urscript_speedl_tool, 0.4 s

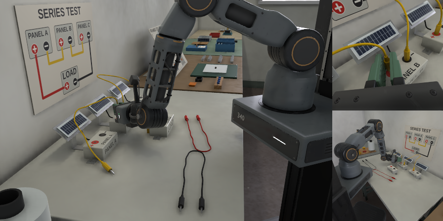R -160 348 921, -62 17 77, 78 -1 63, 12. Base. Camera 427, 0 36 93, 100 1 0

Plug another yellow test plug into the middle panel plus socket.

speedl(in_tool([-0.023, 0.001, 0.004, 0.00, 0.00, 0.00]), a=5)
rq_move(254)
set_base([0.000, 0.000, 0.000])
